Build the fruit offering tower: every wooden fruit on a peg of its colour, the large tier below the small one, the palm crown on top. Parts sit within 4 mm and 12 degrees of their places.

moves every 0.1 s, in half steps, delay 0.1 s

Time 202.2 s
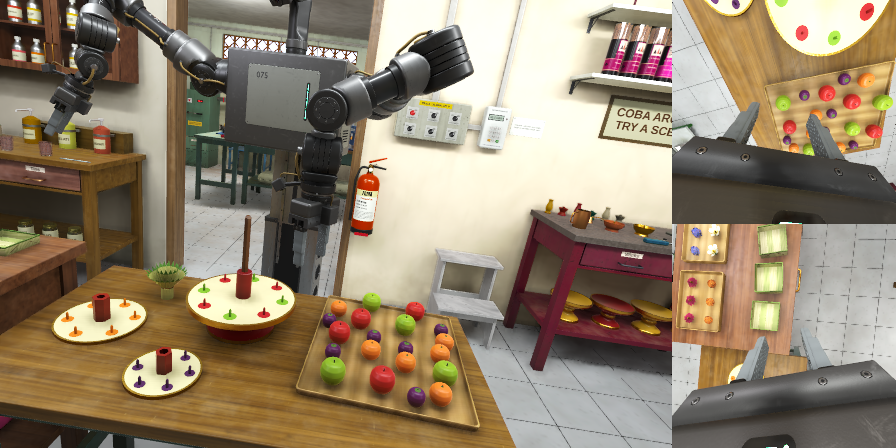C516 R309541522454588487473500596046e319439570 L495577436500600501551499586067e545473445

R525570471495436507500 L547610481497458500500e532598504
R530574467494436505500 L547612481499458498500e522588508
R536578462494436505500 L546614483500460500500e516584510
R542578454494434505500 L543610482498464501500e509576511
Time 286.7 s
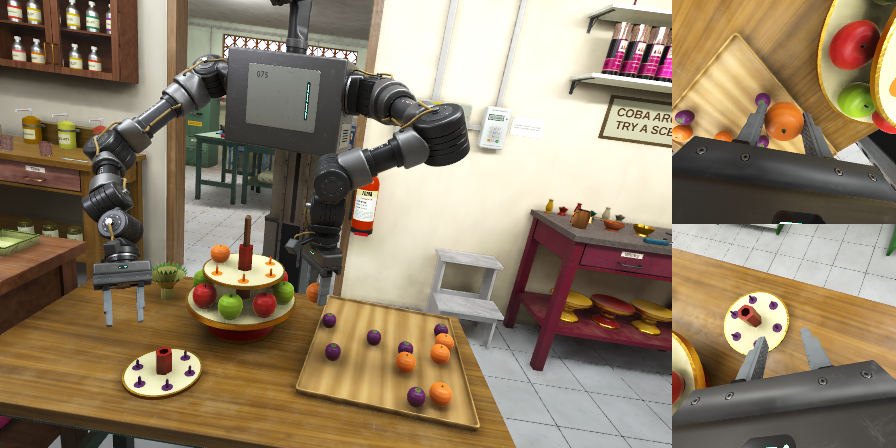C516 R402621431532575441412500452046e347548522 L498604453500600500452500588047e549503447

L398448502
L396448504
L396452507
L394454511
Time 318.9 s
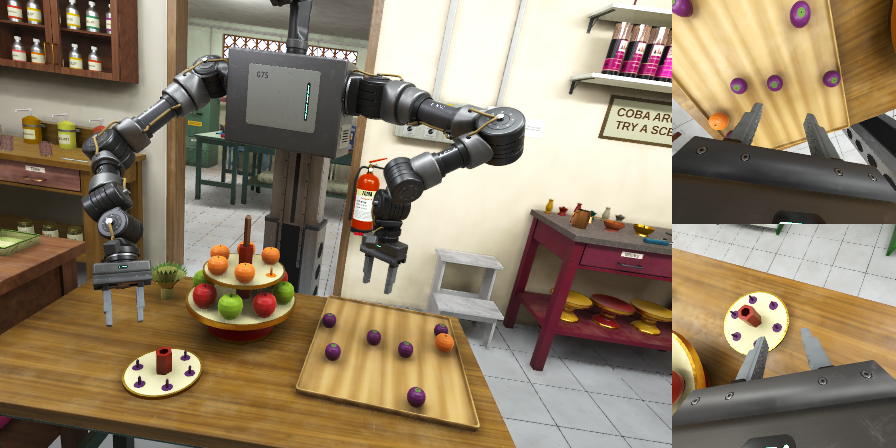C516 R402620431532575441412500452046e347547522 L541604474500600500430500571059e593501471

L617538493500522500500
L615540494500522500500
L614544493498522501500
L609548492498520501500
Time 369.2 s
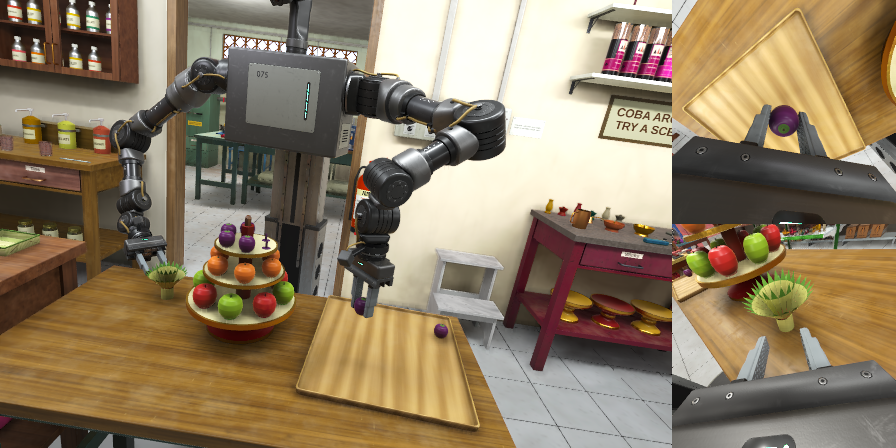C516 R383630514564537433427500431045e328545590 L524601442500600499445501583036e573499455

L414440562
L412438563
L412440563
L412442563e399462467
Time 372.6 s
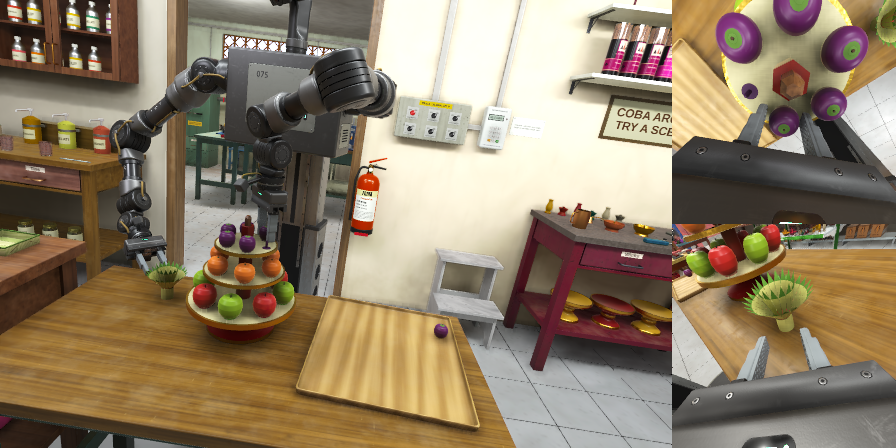C516 R383630514564537433427500431045e328545590 L464583485500600500445500583046e500485446

L512440495
L534430487
L562450474500498500500
L588486462e606482484
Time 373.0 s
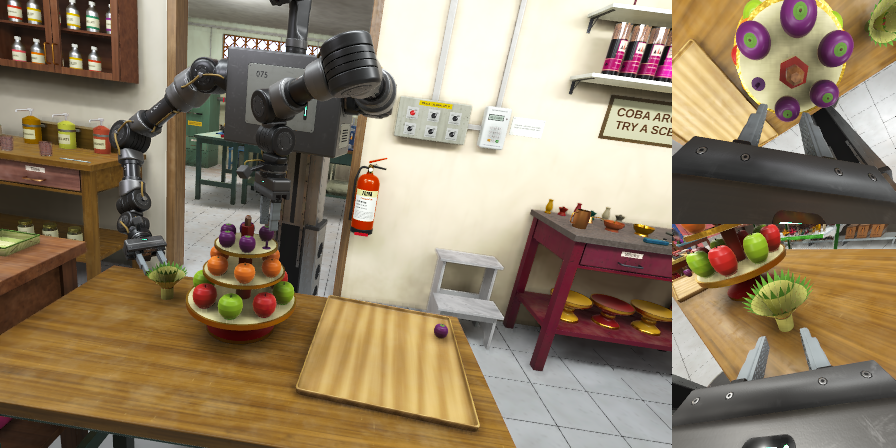C516 R383630514564537433427500431045e328545590 L465575484500600500445500583046e504476446

L606526458503496500500e622520486
L610544457502496499500
L608550464500494500500
L609550471
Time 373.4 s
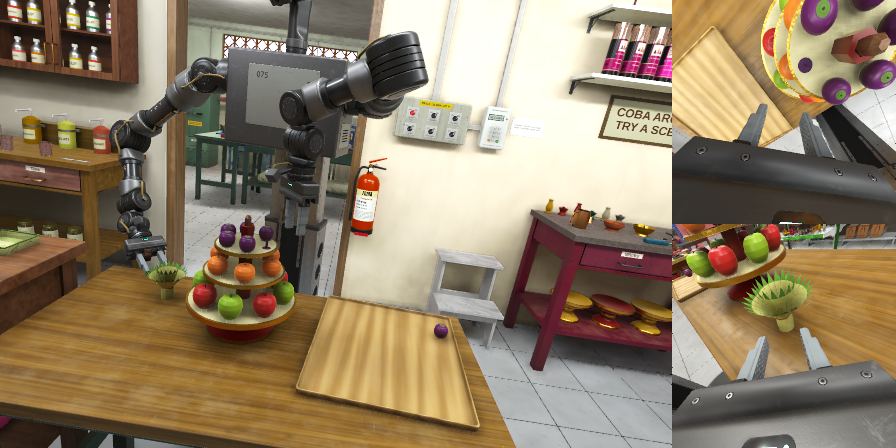C516 R383630514564537433427500431045e328545590 L485575476500600500443500582046e527477443

L611550483500494500500
Re500500500 L614550490e634542531
L615550497500494500500e630538543
Re499500498 L613550501e633540556
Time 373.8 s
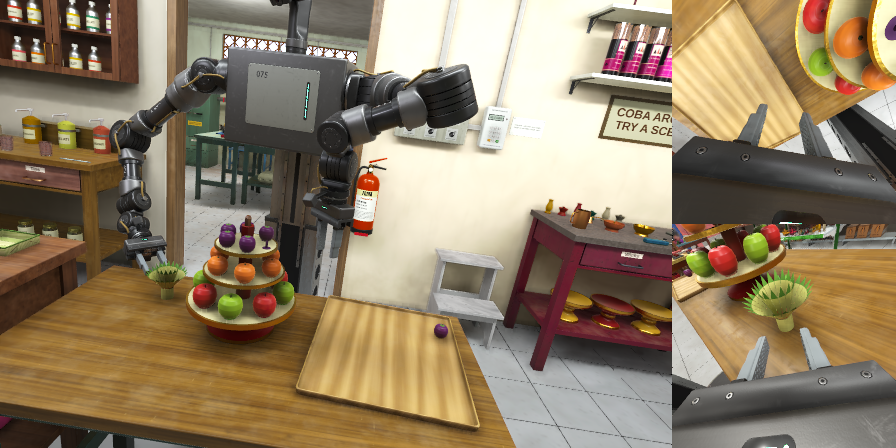C516 R383630514564537433427500431045e328545590 L504584472500600500440500580046e554487447

L611548508500494500500e638550574
L612544513e637544589
L615550518499496498500e624538595
L613548520497496500500e616520601
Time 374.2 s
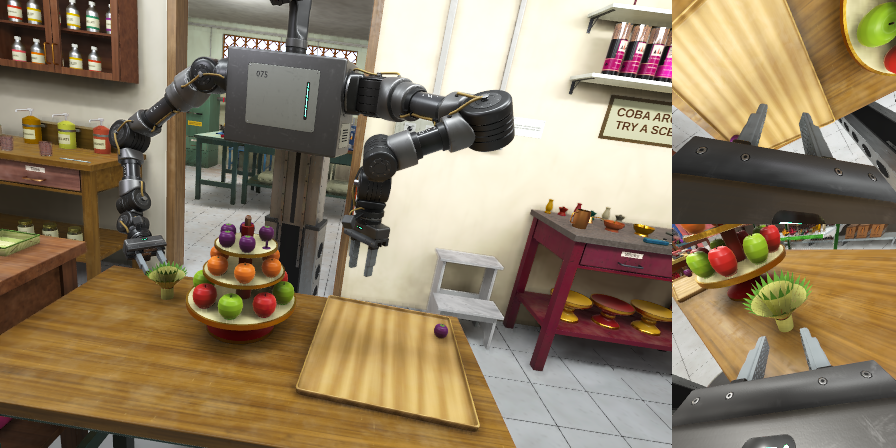C516 R383630514564537433427500431045e328545589 L529594473500600501438499578046e581495460

L612546521500494500500e604510606
L611546524500494500500e595510613
L611548524
L610548525500496500500
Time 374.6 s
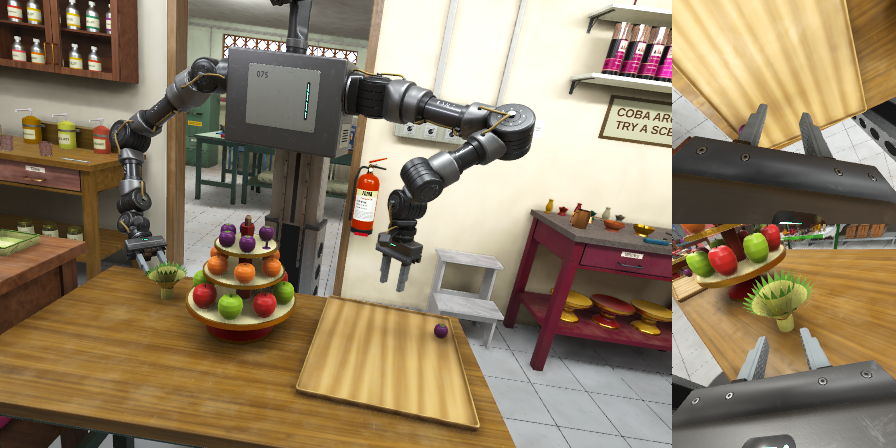C516 R383630514564537433427500431045e328545589 L551604477500600501435500576046e602499481

L609550524500496500500
L607554525500496500500
L603560523497496500500
L597564523498496501500
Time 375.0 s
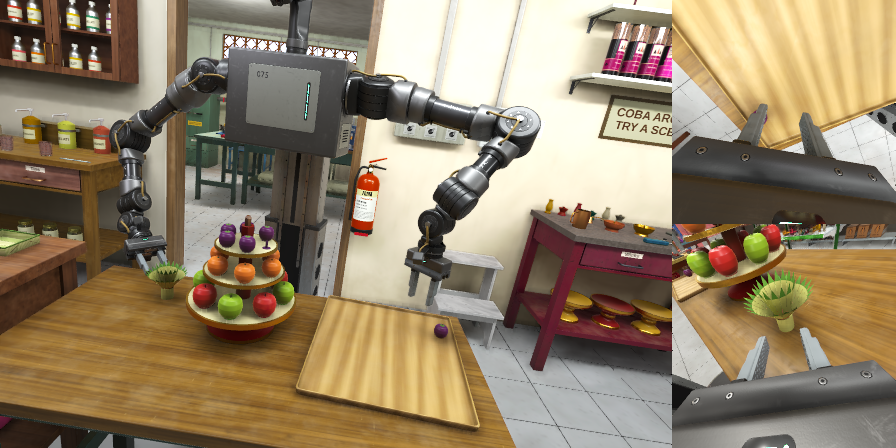C516 R383630514564537433427500431045e328545589 L572614482500600501433499574046e612498497

L581566518
L557564512500498500500
L531550506e493528495
L513526503e497516500
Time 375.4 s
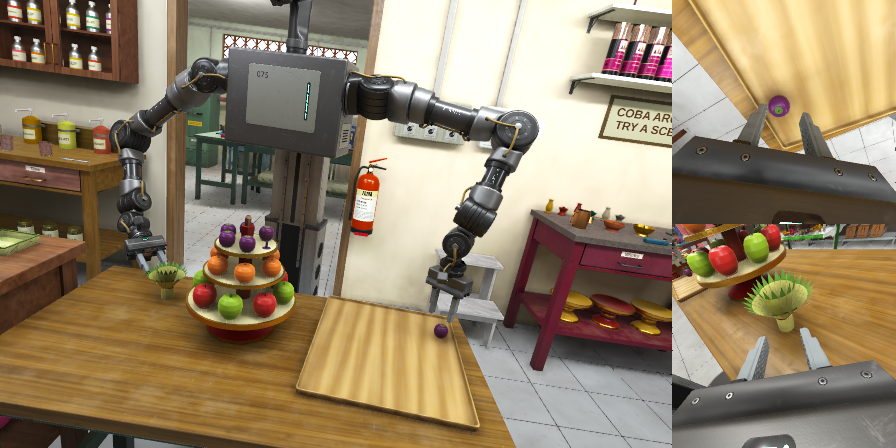C516 R383630514564537433427500431045e328545589 L589627486500600500431499573046e613501500

hold
hold
hold
L500520500
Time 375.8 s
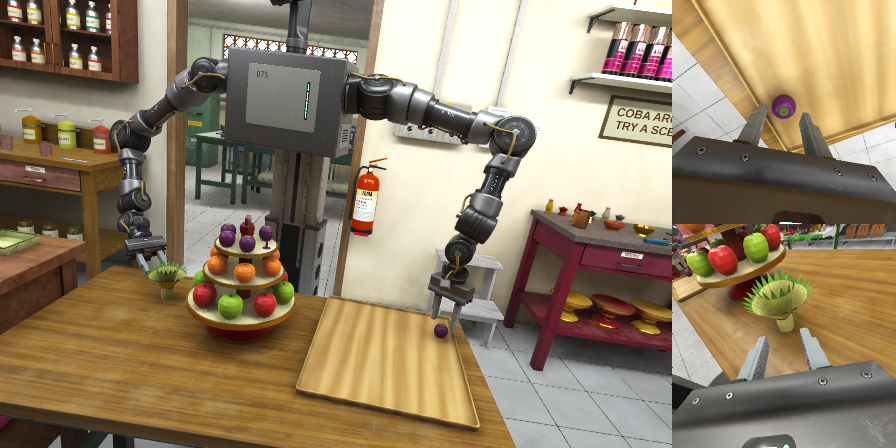C516 R383630514564537433427500431045e328545589 L591630486500600500431500572046e612503500

L499542498
L499552498
L500544500
L500526500
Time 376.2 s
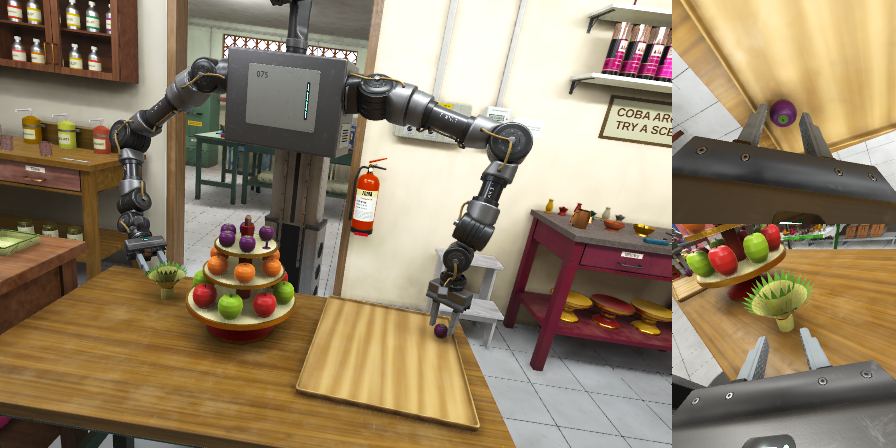C516 R383630514564537433427500431045e328545589 L590637486500600500431500572046e610508497

hold
L500500500
hold
hold
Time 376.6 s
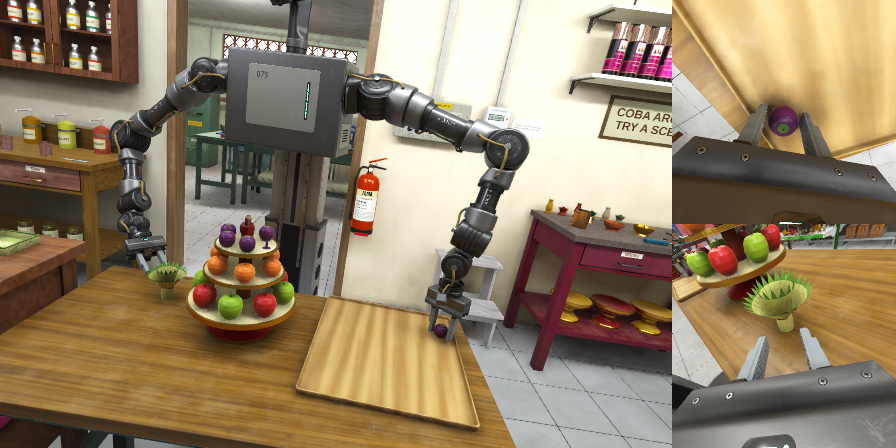C516 R383630514564537433427500431045e328545589 L590640486500600500431500572046e608510495

L500500500500500500460
L500500500500500500460
L500500500500500500460
L500500500500500500490
L500486500500500500490
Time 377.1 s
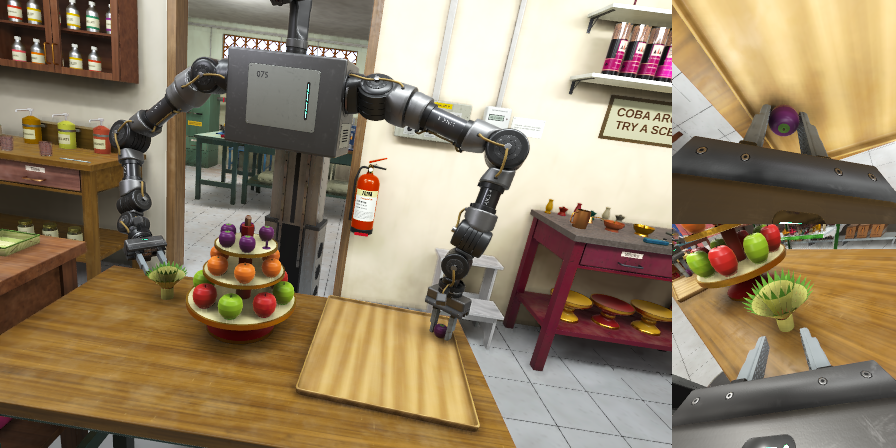C516 R383630514564537433427500431045e328545589 L590640486500600500431500572037e608510495

L497464500500500500490
L483440496
L457426489
L432422484
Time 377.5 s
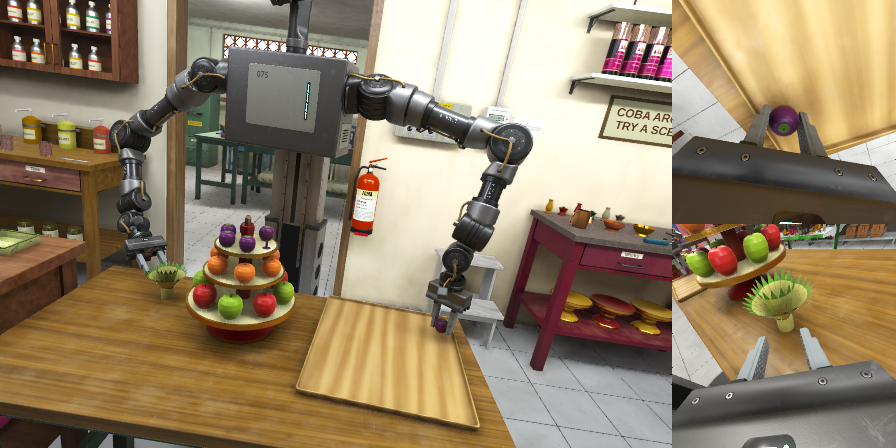C516 R383630514564537433427500431045e328545589 L589634486500600500431500572037e611506498

L412426480
L403434477500502500500
L398440476
L396444475
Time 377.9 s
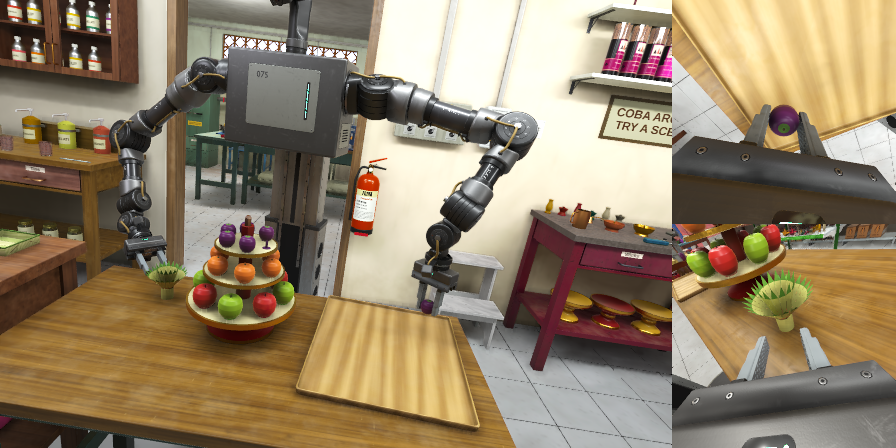C516 R383630514564537433427500431045e328545589 L574619482500600500431500573037e611501498

L396446475e456512429
L396446475e446508417
L394446477502502499500
L394448479
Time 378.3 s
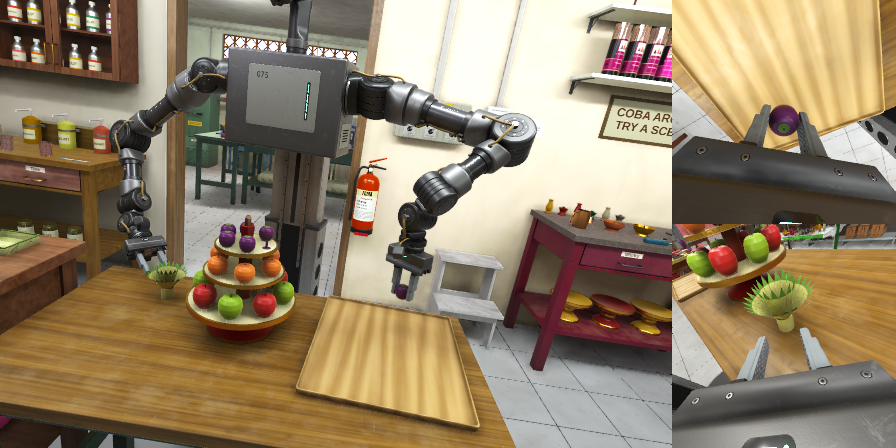C516 R383630514564537433427500431045e328545589 L554608477500600499432500573037e604503485

L394448482
L395446484500500500500
L394446489500502500500e392480405
L394446489e379458406
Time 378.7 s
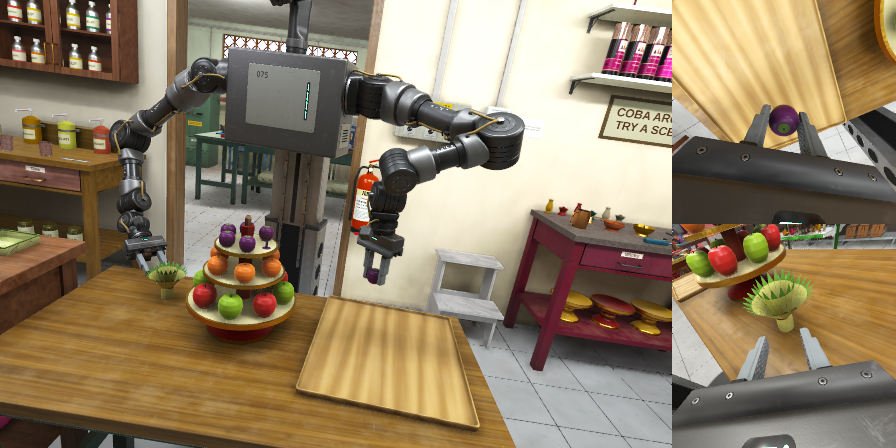C516 R383630514564537433427500431045e328545589 L536599474500600500432500574037e588504467

L393446491e369444412
L393446494e364436426
L392446496e367440442
L394446498501502502500e369434456
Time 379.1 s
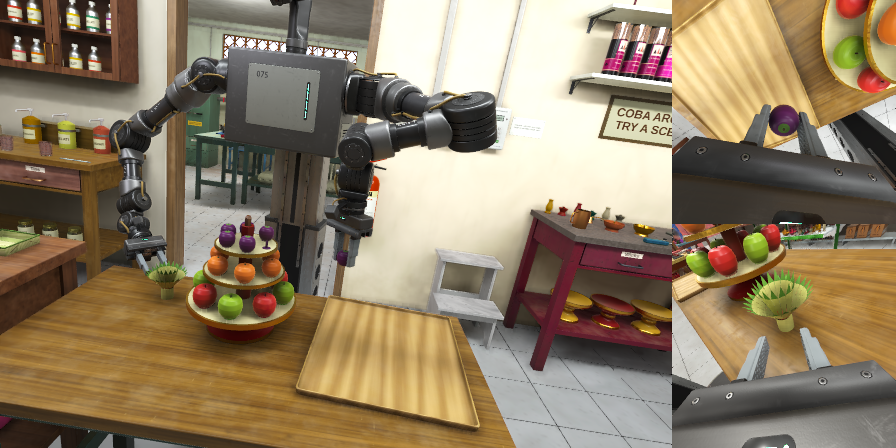C516 R383630514564537433427500431045e328545589 L512587472500600500433500574037e563494450

L394446498e372428472
L392448499e378434482
L391450500500500500500e383448491
L392462502e389466499
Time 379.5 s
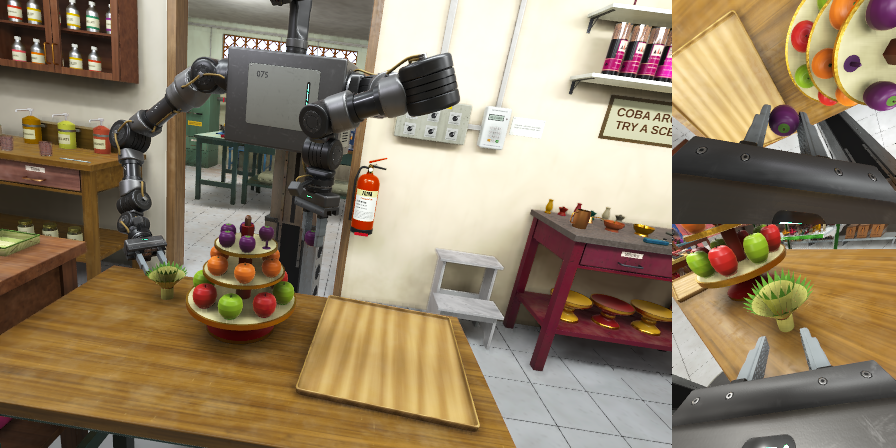C516 R383630514564537433427500431045e328545589 L494578471500600500434500575037e537481443

L392474499500502500500e396478504
L409498501e413498505
L438522500
L469530500
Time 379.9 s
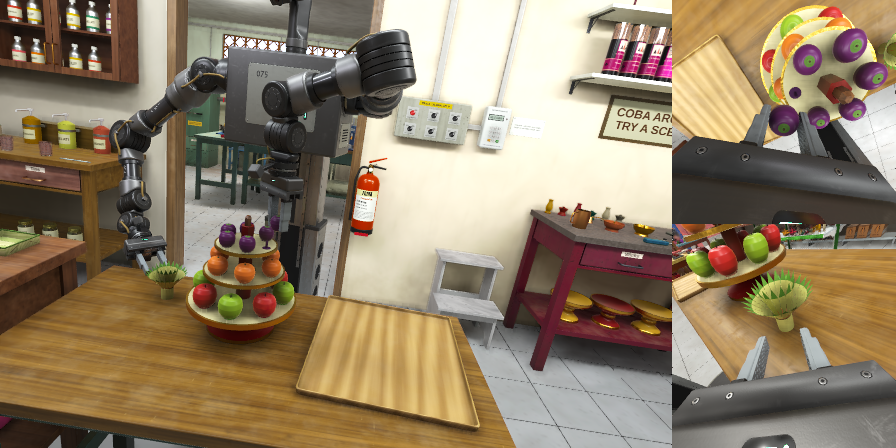C516 R383630514564537433427500431045e328545589 L472571471501600500434500575037e517476444

L489520499
hold
hold
L501500502
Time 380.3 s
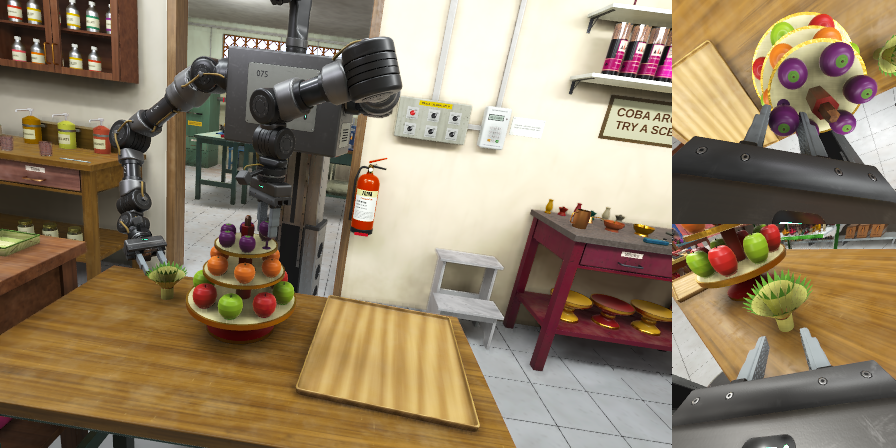C516 R383630514564537433427500431045e328545589 L466575471500600500434500575037e513479444

R503502497 L501504502
R517510480 L502518499
R537522461 L502534499
R555532441 L502540499
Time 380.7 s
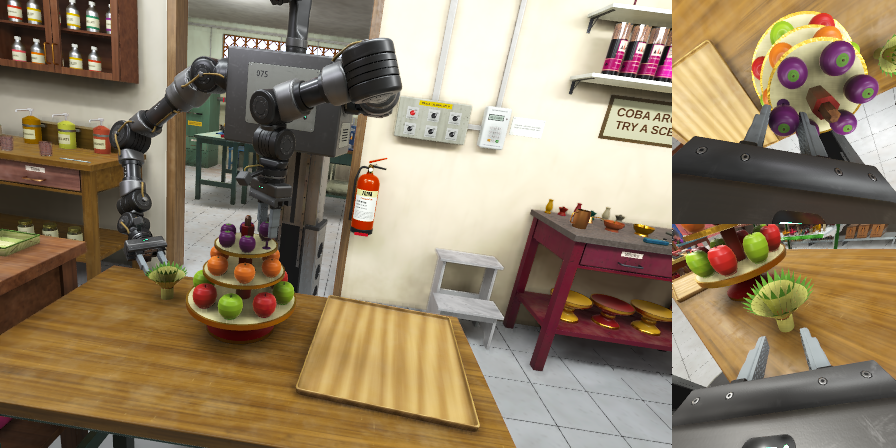C516 R384631513564537433428500431045e329546589 L466577472500600500434500575037e513480444

R564536433 L502534499
R556532440 L500520500
R544524456
R523514478
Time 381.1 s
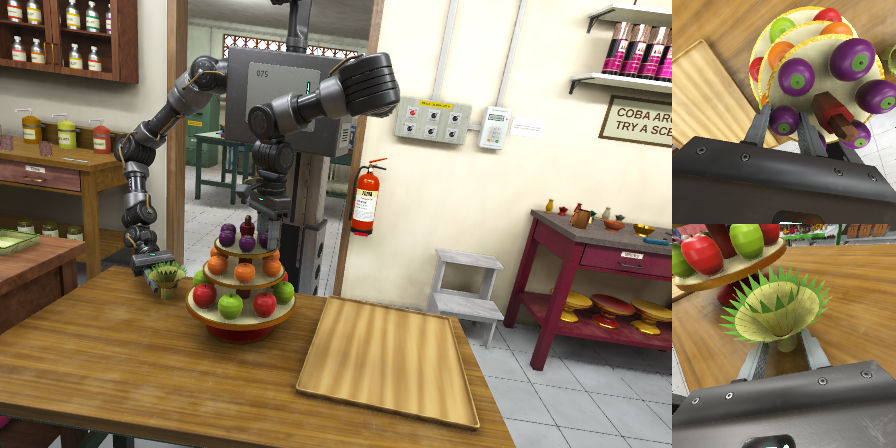C516 R395637501564537433428500431045e336556580 L467583471500600500434500575037e512486444

hold
R500500500
hold
hold
R500500500500500500497
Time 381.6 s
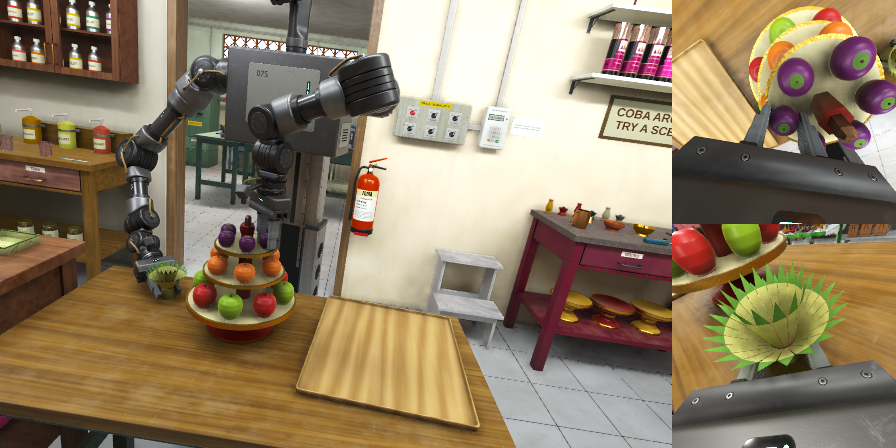C516 R398639498564537433427500431045e339558578 L466583472500600500434500575037e512486444

R500500500500500500496
hold
R500500500500500500497
hold
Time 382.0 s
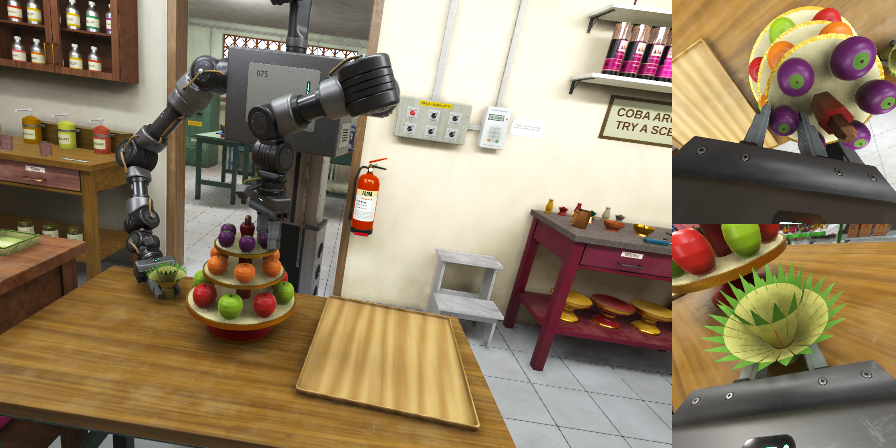C516 R398639498564537433427500431041e339558578 L466583472500600500434500575037e512486444

R500500500500500500497
hold
R500500500500500500497
hold
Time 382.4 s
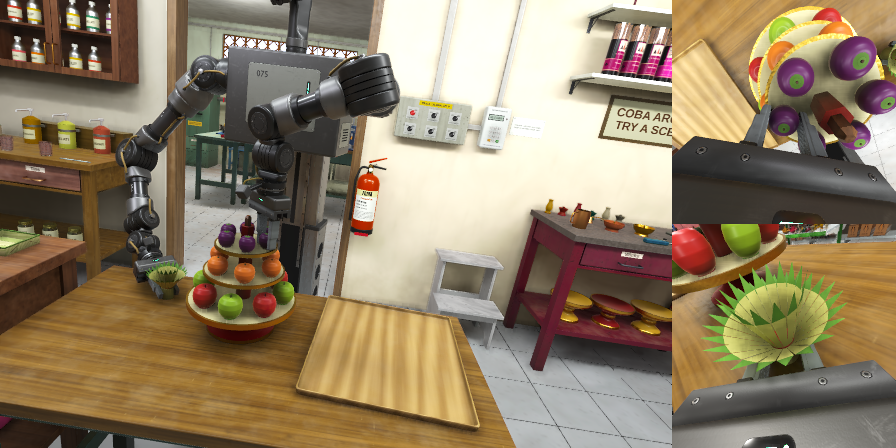C516 R398639498564537433427500431032e339558578 L466583472500600500434500575037e512486444

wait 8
R500500500500500500497
R500500500500500500496
R500500500500500500509
hold
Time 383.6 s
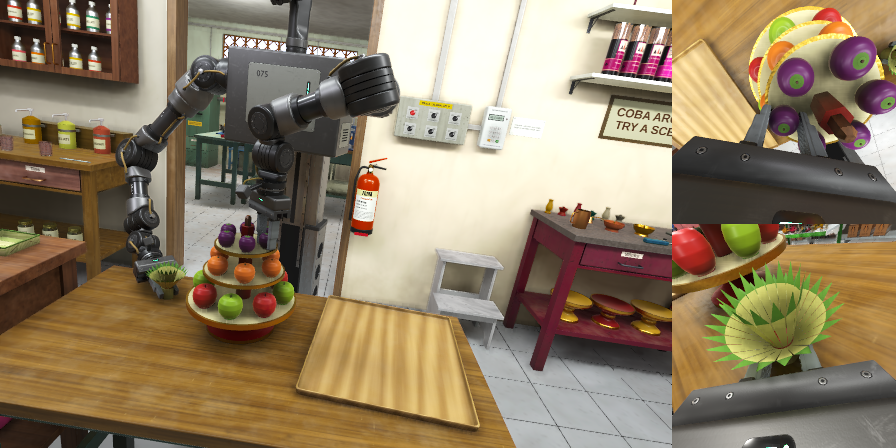C516 R398639498564537433427500431031e339558578 L466583472500600500434500575037e512486444

R501500502500500500497
hold
hold
R500500500500500500509
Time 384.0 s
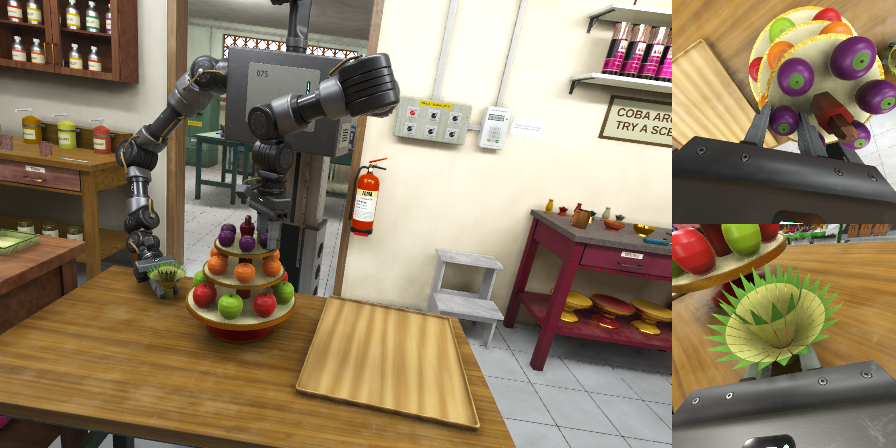C516 R398639498564537433427500431030e339558578 L466583472500600500434500575037e512486444

hold
R500500500500500500497
hold
hold
R500500500500500500496
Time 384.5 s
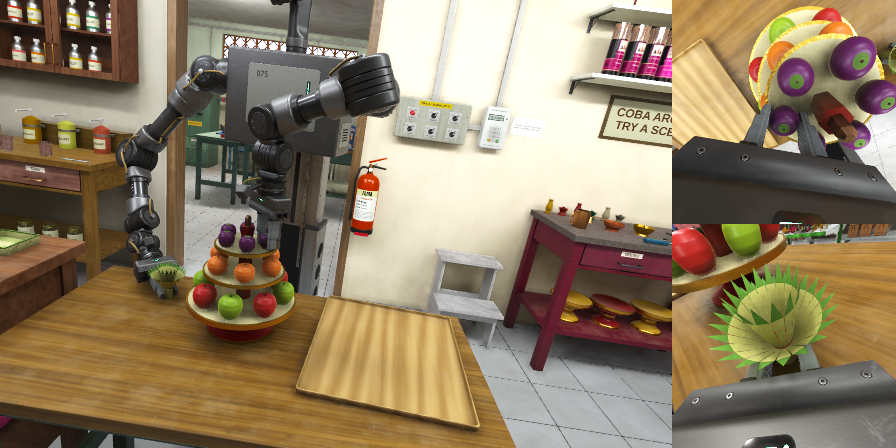C516 R398639498564537433427500431029e339558578 L466583472500600500434500575037e512486444

R500500500500500500509
hold
R500500500500500500497
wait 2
R500500500500500500509
hold
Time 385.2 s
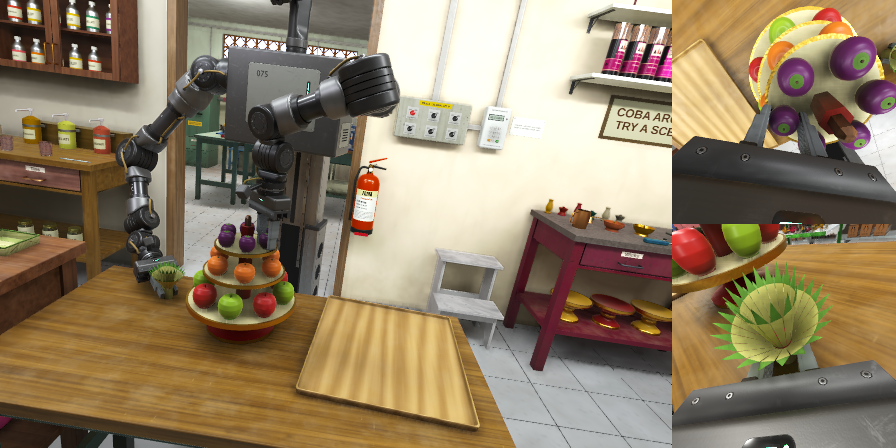C516 R398639498564537433427500431026e339558578 L466583472500600500434500575037e512486444

R500500500500500500497
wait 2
R500500500500500500509
hold
R500500500500500500497
R500500500500500500509
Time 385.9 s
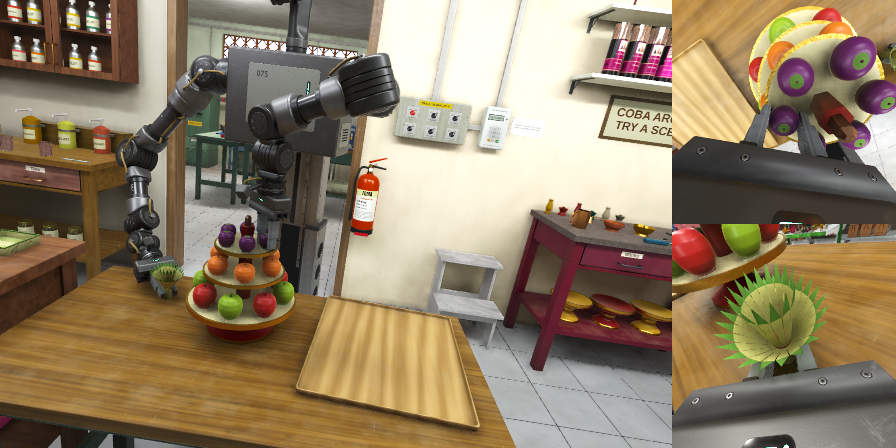C516 R398639498564537433427500431025e339558578 L466583472500600500434500575037e512486444

R500500500500500500509
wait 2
L500500500500500500510
L500500500500500500509
hold
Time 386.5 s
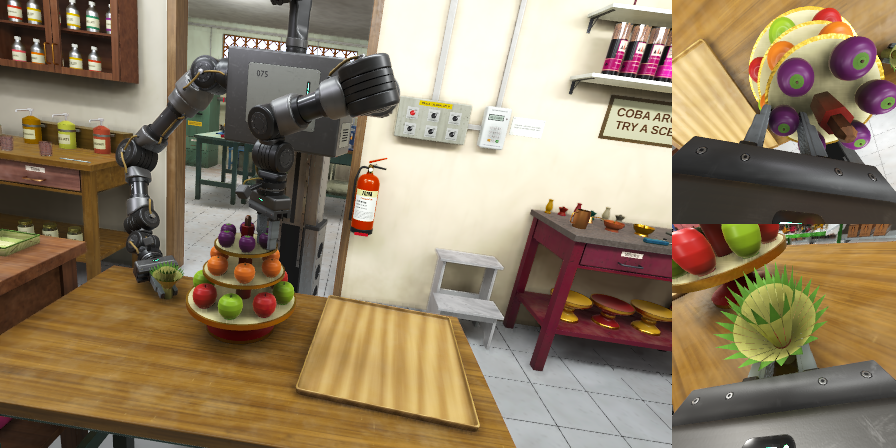C516 R398639498564537433427500431025e339558578 L466583472500600500434500575043e512486444

hold
R500498500
R502480499 L500482500
R504456499 L503458500
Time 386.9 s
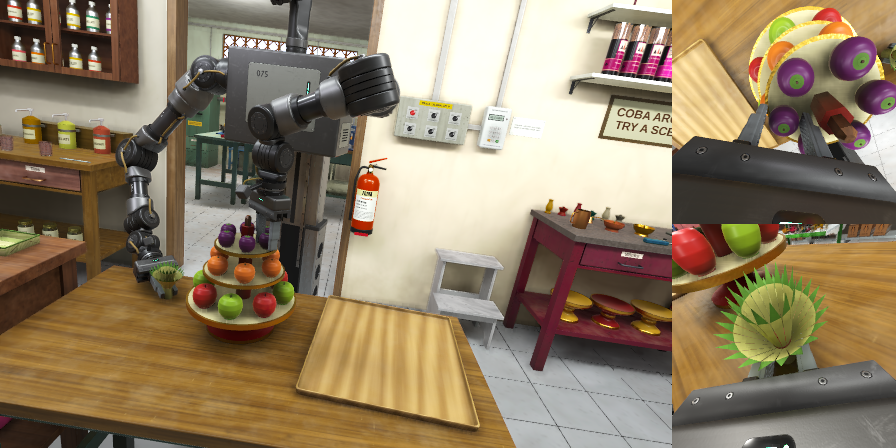C516 R398639498564537433427500431025e339558578 L466583471500600500434500575046e512486444

R515428496500496500500 L513434497
R528412490500494500500 L529424494
R541400484500490500500 L557432486
R551396480500486500500 L586454478e598454501
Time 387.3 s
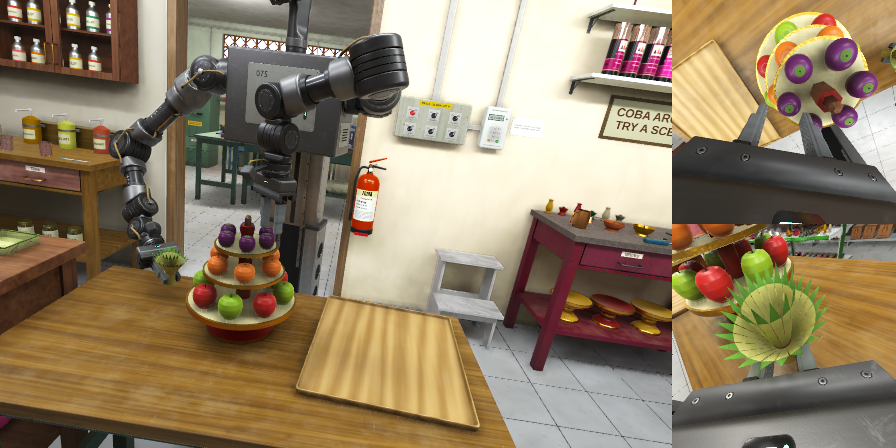C516 R401625497565538434429500429025e333552579 L470570471500600500434500575046e516477444

R556398479500482500500 L605478472e614474506
R559398477499482498500 L611488470
R559400477499482498500 L605494472
R560400478500484500500 L597496476
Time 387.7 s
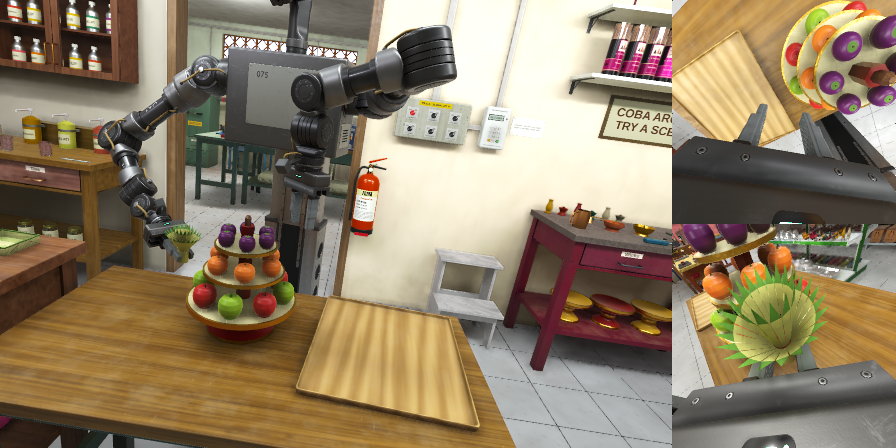C516 R412605493572538442437500422025e327546575 L489566465500600500434500575046e537471444

R560400478500484500500 L580498480
R562400477500482500500 L562500484
R562402474499482498500 L538502489
R562404474500482500500
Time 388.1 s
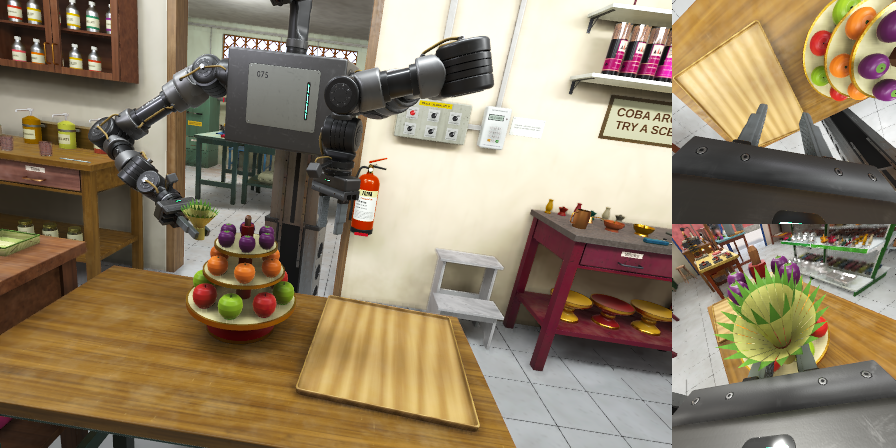C516 R424585488578538450446500416025e325543566 L504565462500600500434500575046e557472449

R565404474500484500500 L502500499
R565406474500484500500
R569412473502482499500
R575416471500482500500
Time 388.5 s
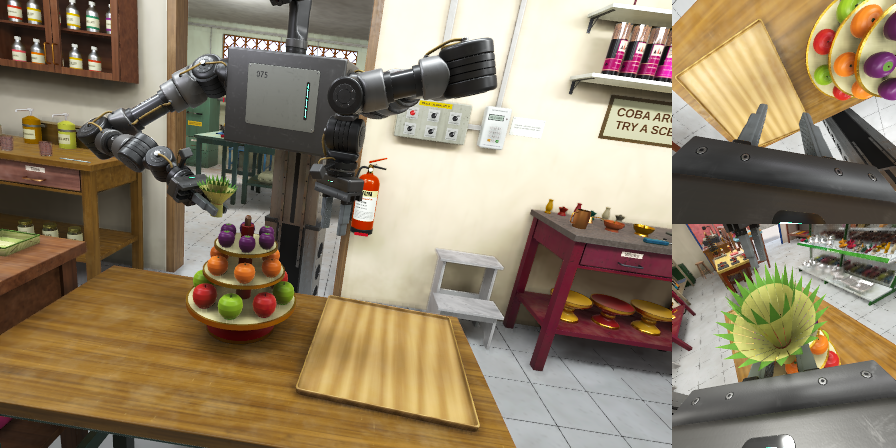C516 R437567483583538459456500410025e327542550 L505565461500600500434500576046e559472450

R582436467500484500500
R588460465500488500500
R572496471500492500500
R549520480500496500500e541518465
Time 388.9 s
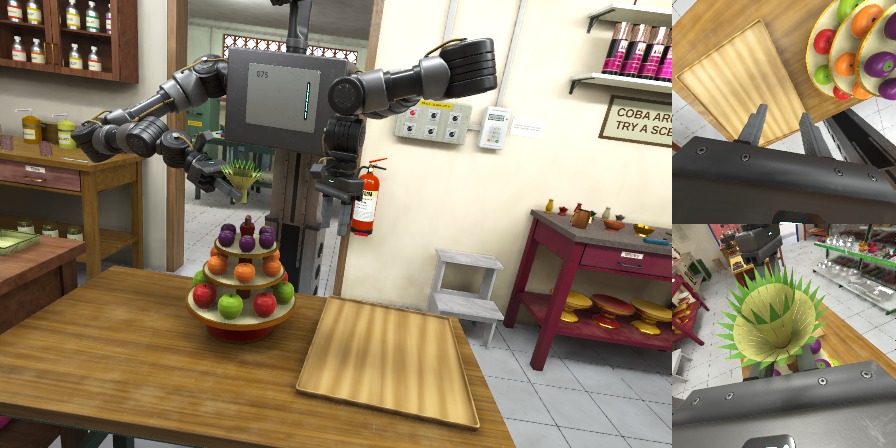C516 R453556477587538468465500406025e336541528 L505566461500600500434500575046e559472450

R522526492e521514490
hold
hold
hold
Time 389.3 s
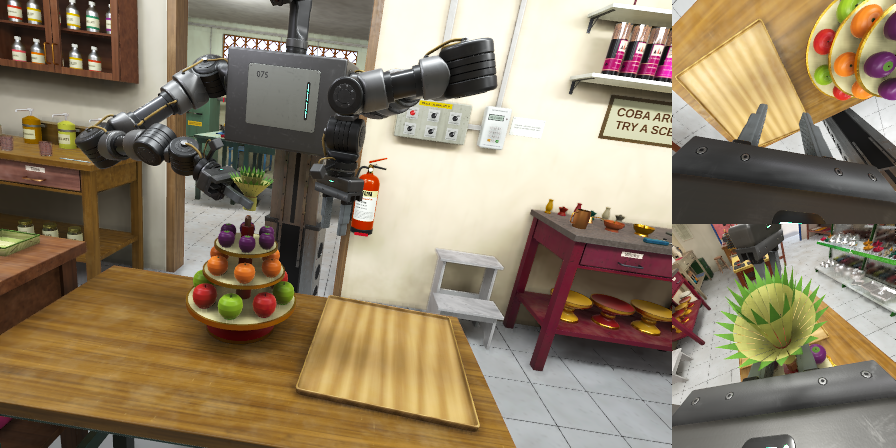C516 R457559475587538469466500406025e341544524 L505565461500600500434500575046e559472449

hold
R502502499
R500506500
R500510500
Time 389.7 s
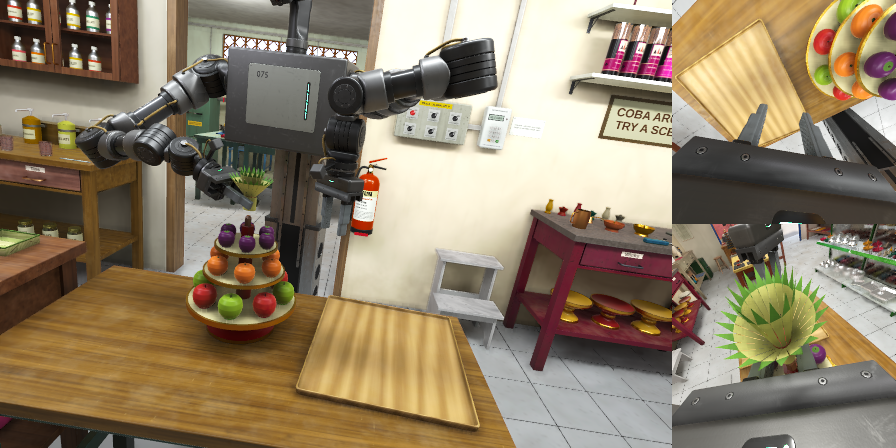C516 R458559475587538469466500406025e341544524 L505566461500600500434500575046e559472450

R498512501
R500514500
R500514500
R500512500
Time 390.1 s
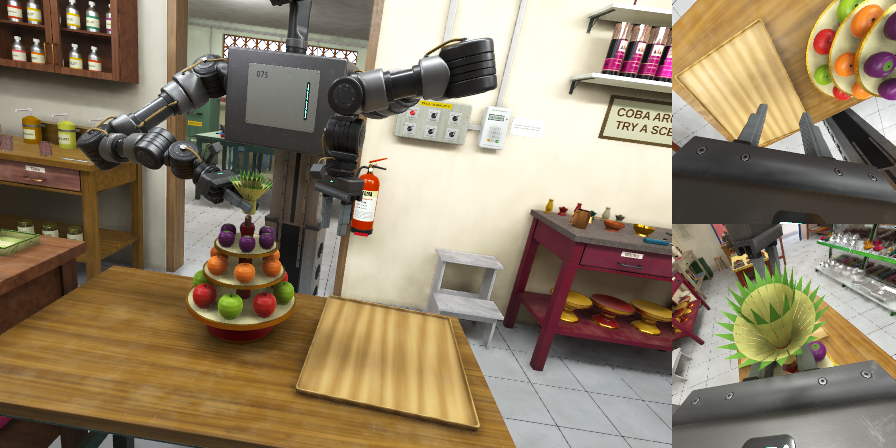C516 R457562475587538469466500406025e342545525 L505565461500600500434500575046e559472450

R500510500
R500512500
R500512500
R500514500
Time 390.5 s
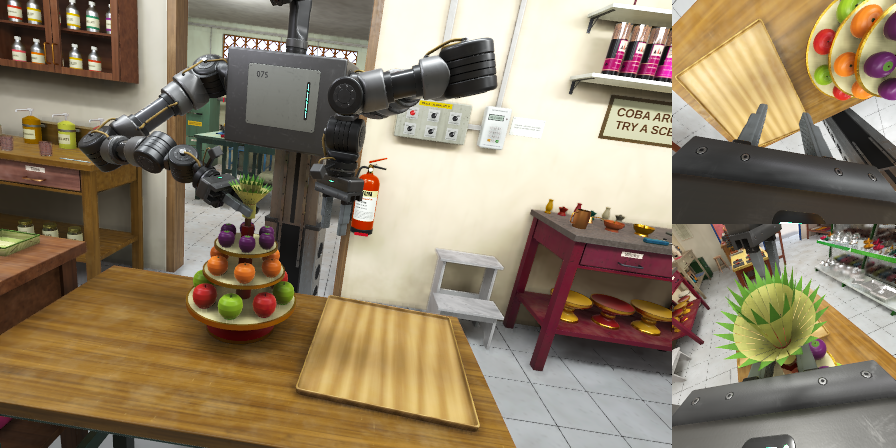C516 R457564475587538469466500406025e342546526 L505565461500600500434500575046e559472450

R500514500
R500498500500500500509
R500498500501500502509
R502494499500500500509
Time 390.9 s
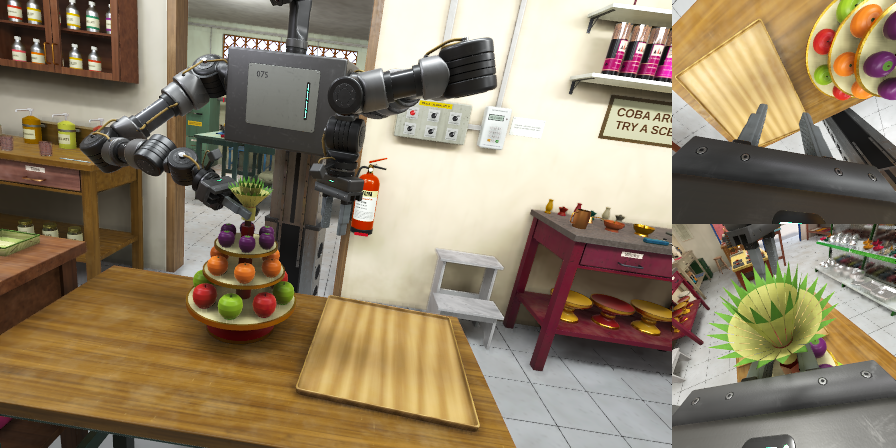C516 R457565475587537469466500406028e342547527 L505565461500600500434500575046e559472449

R500500500500500500509
R501498502500500500509
R500498503500500500509
R500502500500500500509
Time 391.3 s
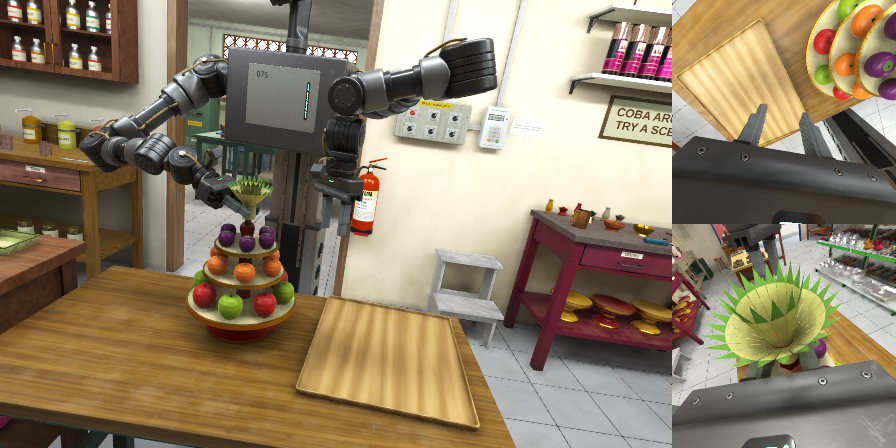C516 R457565475587537469466500406030e342547526 L505566461500600500434500575046e559472450

R498512501500498500509
R498520501500498500509
R500524503500500500509
R500520503500500500509
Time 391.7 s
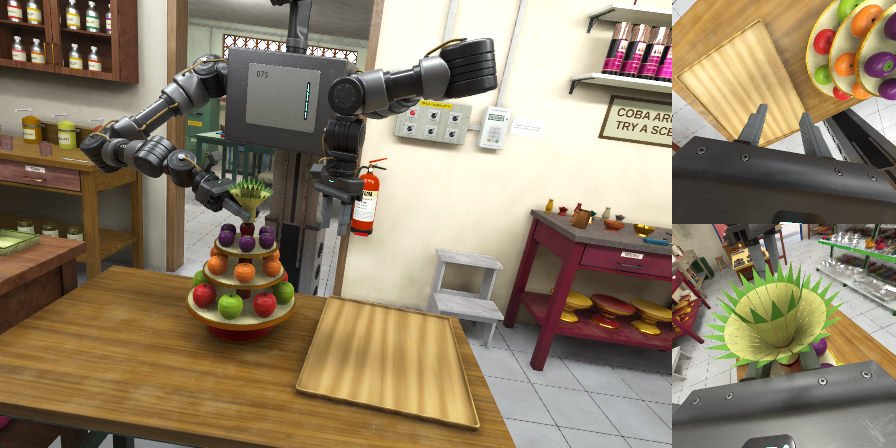C516 R457567475588537470467500406031e342547527 L505566461500600500434500575046e559472450

hold
R500504500500500500509
hold
R500500500500500500509
